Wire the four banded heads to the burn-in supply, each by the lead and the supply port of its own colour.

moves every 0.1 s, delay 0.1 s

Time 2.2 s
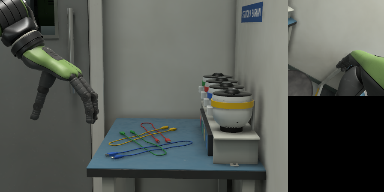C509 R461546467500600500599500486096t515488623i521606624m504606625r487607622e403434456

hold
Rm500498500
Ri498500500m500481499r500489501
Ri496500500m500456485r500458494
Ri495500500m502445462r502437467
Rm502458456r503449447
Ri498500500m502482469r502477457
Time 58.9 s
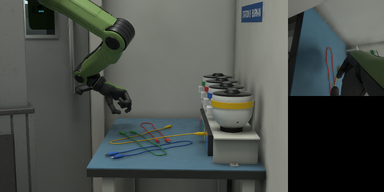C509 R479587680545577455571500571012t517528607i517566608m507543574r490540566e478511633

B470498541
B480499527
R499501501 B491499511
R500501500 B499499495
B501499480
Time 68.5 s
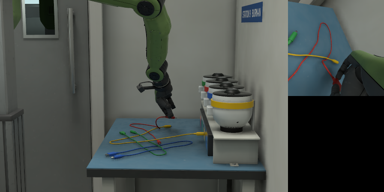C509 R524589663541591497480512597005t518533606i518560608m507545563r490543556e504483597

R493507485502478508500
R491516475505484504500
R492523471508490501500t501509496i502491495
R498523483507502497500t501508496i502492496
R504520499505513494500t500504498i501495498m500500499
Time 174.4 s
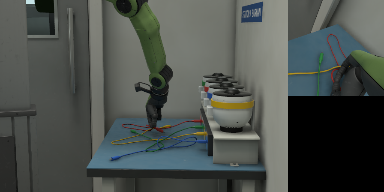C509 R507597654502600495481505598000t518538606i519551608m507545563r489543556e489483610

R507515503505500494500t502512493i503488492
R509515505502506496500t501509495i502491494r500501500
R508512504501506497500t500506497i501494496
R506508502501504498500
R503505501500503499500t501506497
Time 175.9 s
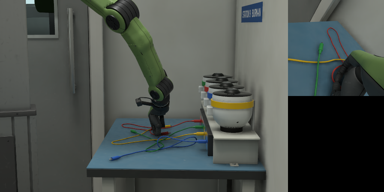C509 R511604656511599503483499599000t518538606i519552607m507544565r490542558e482495610

R496492499498499502500t500491501i498512501m500500505r500498507
R493489498497498503500t500495501i499506501m499500502r500499505
R488486498496497504500m499500502
R483484498494497505500m500500502
R483487498495497504500m500500502
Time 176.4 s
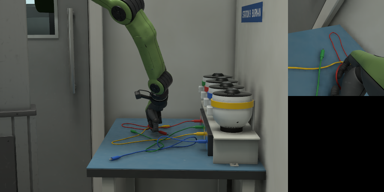C509 R507599655506600498479504598010t517530607i517564608m506544572r490540566e486488609

R491493498497498502500t500501500m500500502
hold
hold
Rm500500501
R500495504499501501500t500501499i500498499r500500499
R500488511497503502500t500504498i501495498m500500499r500501498
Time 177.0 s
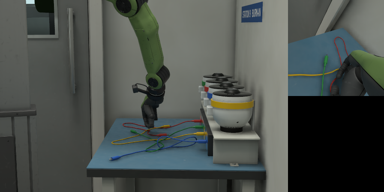C509 R504596654504600494477507597009t518531607i517564608m506544574r490540566e489482609

R500483521494507502500t500501499i500498499m501500500r500501500
R499482532493513502500t500499500m500500501r500500501
R498486536495519500500t500498501i500501501m500500501
R497494535498524497500t500499501
R497500530501527495500
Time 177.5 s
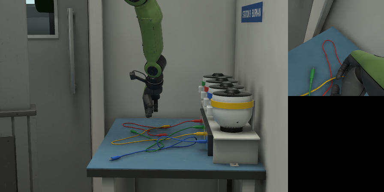C509 R503589666499599485495515599007t518531606i518562607m506543574r490540566e495473619

R496503524503527495500
R496505518504525496500
R497508513504523497500
R498509509503519498500
R498507506502515498500
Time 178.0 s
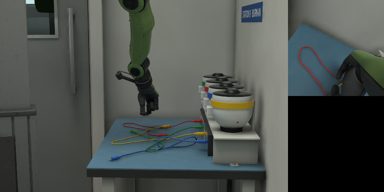C509 R501591678500599490542509590007t518531606i518562608m506543574r490540566e492480619

R498505504501510499500
hold
R500501501500501500500
hold
hold
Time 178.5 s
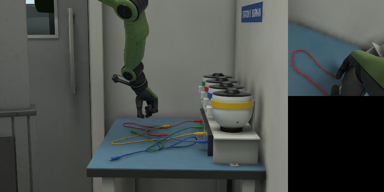C509 R500593680500600492556506583007t518531606i518562608m506543574r490540566e489486617

B504500496
B515500486
B531499472
R500500502 B545498459
B554498452
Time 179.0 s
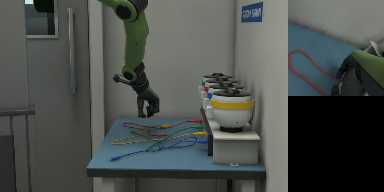C509 R502593680500600493559506580007t518531606i518562608m506543574r490540566e488486619

B555498452
B551498454
B541499462
B527499476
B510500488
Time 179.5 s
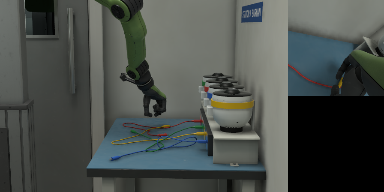C509 R509593686499600492572507569007t518531606i518562608m506543574r490540566e485486627

R499499499 B500500486
R499499497 B498500471
B500500455
B500500451
B500500459
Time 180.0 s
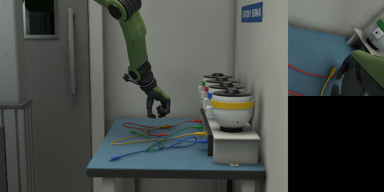C509 R513593675498600492578507562007t518531606i518562608m506543574r490540566e483486619

B500500476
hold
hold
R500500502
hold
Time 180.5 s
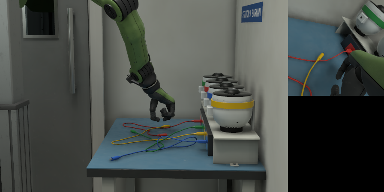C509 R515593664497600493583507555007t518531606i518562608m506543574r490540566e481486610

hold
hold
R500496503501506499500
R501493507502514498500
R501492512504522498500
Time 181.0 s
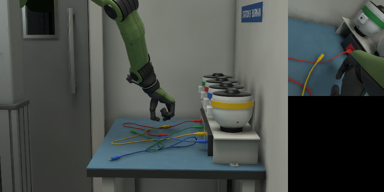C509 R515592665497600493585506553007t518531606i518562608m506543574r490540566e482486610

R500494514507528498500
R500496516508530497500
R499498517509530498500
R498499517509530498500
R498500516509531498500
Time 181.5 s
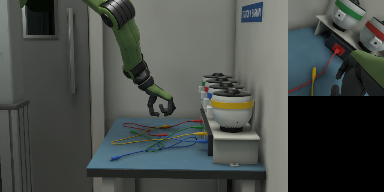C509 R516590673501600506600499507007t518531606i518562608m506543574r490540566e478493613

R498501515508531498500
R497502514507530498500
R496504512506530498500
R496506510505531498500
R496507508504528498500
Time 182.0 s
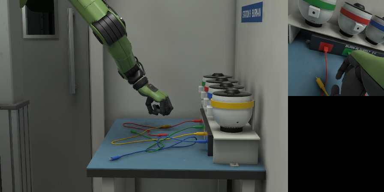C509 R514591681511598517587499451007t518531606i518562608m506543574r490540566e470507623

R496506506503524498500
R497505504502519499500
R498504503501514499500
R498502502500508499500
hold
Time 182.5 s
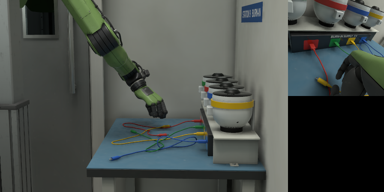C509 R513594684521596516560500420007t518531606i518562608m506543574r490540566e465515635

R500500500500500500500
hold
R501500500
R505502502500501500500
R510505504
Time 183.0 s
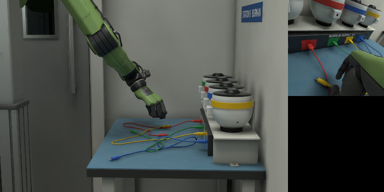C509 R513594684522596515558500418007t518531606i518562608m506543574r490540566e465515636

R513509505499501501500
R515512505
R515514505498500503500
R512516503498500504500
R507514502498501504500
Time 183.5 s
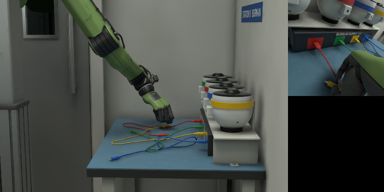C509 R520600687519597513557500418007t518531606i518562608m506543574r490540566e465516645

R504511502498501504500
R502507501
R500504500499500502500
R500502500499500501500
hold
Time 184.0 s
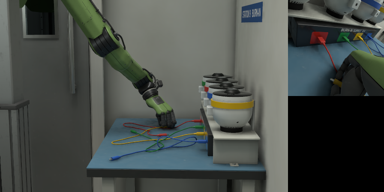C509 R522605687514599509556500417007t518531606i518562608m506543574r490540566e464517654

hold
Rt500504500i500496500
Rt500505500
Ri500495500
R499502500i501495500
Rt500500501
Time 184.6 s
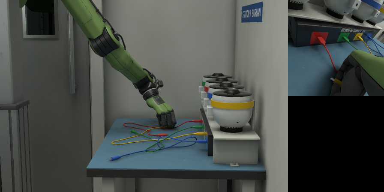C509 R522605687514599509556500417002t518535606i518560608m506543574r490540566e465517654

Rt500497500i500499500
Rt500502498i500495498m500500499r500500498
Rt501507496i502491495m500500497r500500497
Rt501511495i502489494
R498499501501500499500m500500497r500500497
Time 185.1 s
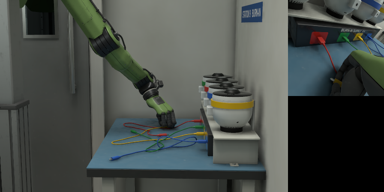C509 R522605687514599509556500417000t518536605i519558607m506543573r490540565e465517654

R498495501502500498500i502490495m500500497r500500497
R499491500502499497500m500500497r500500497
R500487499502499496500t501506497i501493497m500500497r500500497
R500484499503499495500t501503499i499496499m500500497r500500497
R500482500503500495500m500500497
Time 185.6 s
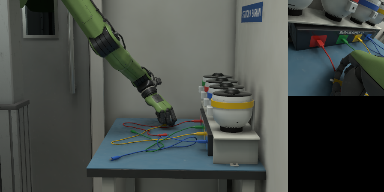C509 R522601687518598512557500418000t517537605i521557607m506544568r490540560e465517649

R499482500503500495500i500495498m500500497r500501498
R500483500503500496500m500500497
R500487500502499497500
R500491501502499498500m500501498r500501499
R500496500501500499500
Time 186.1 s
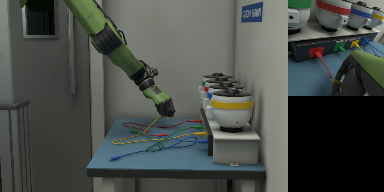C509 R522592688526595517557499418000t518536606i519557608m507544564r490541557e468514640

hold
Rm500501500r499501499
hold
R499498501500499500500
R495489505499496500500
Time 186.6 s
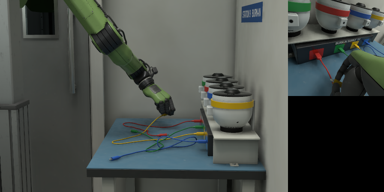C509 R522591688527595518557500418000t518536606i519557608m507545563r489543556e468514639

R491479509498492500500
R486467514498486500500
R482459518497482499500
R484464515497485499500t500505497
R488475511498490499500t500506497i501494497
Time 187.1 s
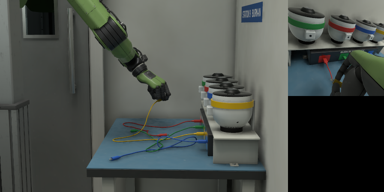C509 R515576694523595520574496433000t518536606i519557608m507545563r489543556e471510633

R494488506499495500500t501508496i502493496
R498496502500498500500t501509495i502492495
R500500500i502491495
Rt501506497i500494497
Rt501503498i500496498
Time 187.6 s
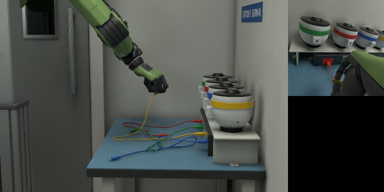C509 R513571696522595520578495438000t517537605i520556607m507545563r489543556e473508631

hold
Rt501504498 B500500494
Ri500496498 B500500483
B500500470
R500500498 B500500459
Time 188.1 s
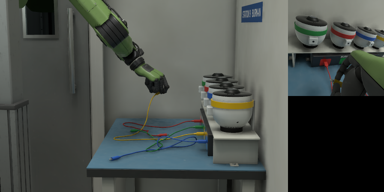C509 R515571692523595520576495435000t517536605i519556608m507545563r489543556e473508630

B500500450
B500500441
B500500434
R500500499 B500500427
B500500423
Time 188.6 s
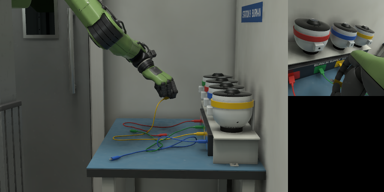C509 R523571661527595514561495421000t517536605i519556608m507545563r489543556e469508610

B500500421
B500500421
B500500423
B500500426
B500500432
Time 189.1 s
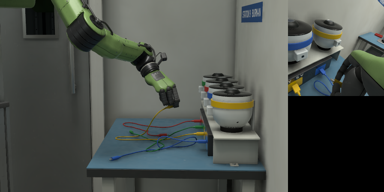C509 R523572616530595506536495407000t517536605i519556608m507545563r489543556e457508584

B500500438
B500500447
R500499501 B500500457
B500500468
B500500479
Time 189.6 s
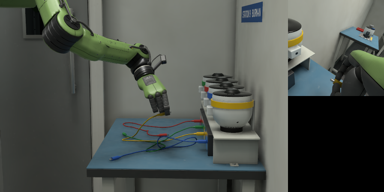C509 R516572587530595500516495401000t517536605i519556608m507545563r489543556e444508567

hold
R501499501
hold
R500500501
hold
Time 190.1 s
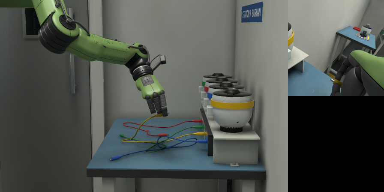C509 R515571584530595499514495401000t517536605i519556608m507545563r489543556e441508564

hold
hold
hold
R512499502499502501500
R526497504499505502500
R542495508499508505500
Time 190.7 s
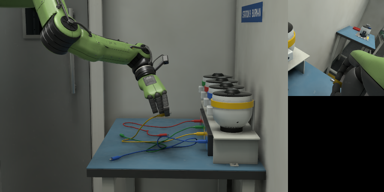C509 R518571584529596498512495401000t517536605i519556608m507545563r489543556e442508566

R550493508500510507500
R544494507501510509500t501505498i501495497
R530497504502508510500t501506498i501494497
R516500502502506509500t501508497i501493496
R508501500502505507500t501509496i502492496
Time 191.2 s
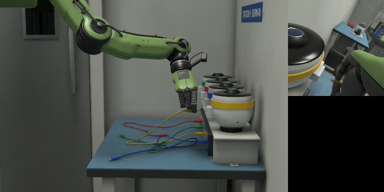C509 R538569588514599496496497400000t517536606i519556607m507545563r489543556e462510588

R503501500501503504500t501507496i502493496
Rt501504498i501496498
hold
hold
hold
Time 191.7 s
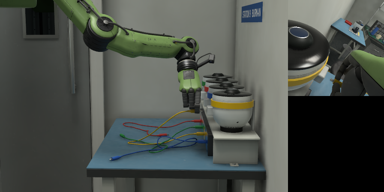C509 R539570588508600497493498400000t517536606i519557608m507545563r489543556e467508593

R501499501
R504498501
R506499501501500500500
R508499500
R507500500501500500500
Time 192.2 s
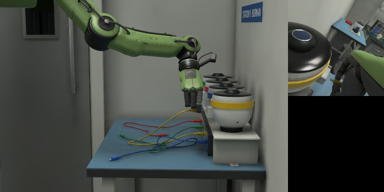C509 R541570588508600498493499400000t517536606i519557608m507545563r489543556e468508594

R506500499501500500500
R504500500
R503499500
R504499500501500500500i501495497
R505500500t501506498i501494497
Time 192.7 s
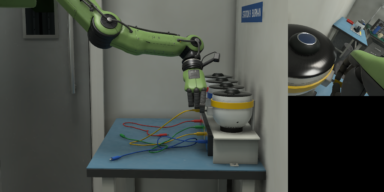C509 R543569588508600500493500400000t517536606i519557608m507545563r489543556e470506595

R504500500t501507497i501493496
Rt502508496i501492495
Rt503509496i502491495
Rt503510495i502490494
Rt503513494i502488493
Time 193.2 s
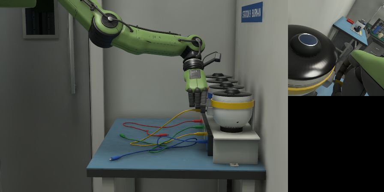C509 R544570588508600500492501400000t516537605i520556607m507545563r489543556e471506596

R505499501t504520488i503481487r500500501
R507499500501499500500t505522485i504479484
R509499501t506522485i504477484
R509499501501500499500t507522485i505477483r500500499
R510499501501500499500i505477483
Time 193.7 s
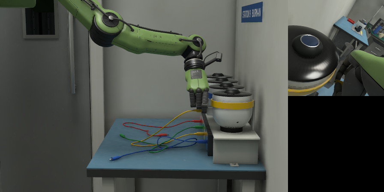C509 R545569587508600501493502400000t514538605i519557608m507545563r489543557e472505597

R511499501
hold
hold
hold
R506498501
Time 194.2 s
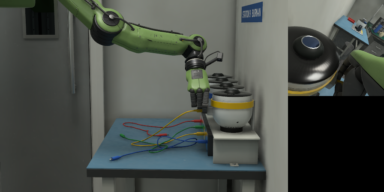C509 R545570587508600502492503400000t513539605i519556608m507545563r489543556e473504598

R503498501
R501499501499500500500
R499499502
hold
hold
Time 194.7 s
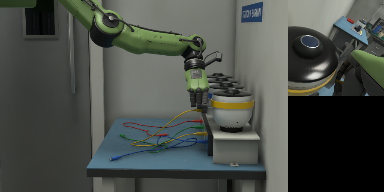C509 R545569588509600501492501400000t514539605i519556608m507545563r489543556e472505597

hold
Rt503512493i502487492
Rt499500500i500499500
Rt500498500i499501500
R501499502t500497500i498502500
Rt500496501i499502499
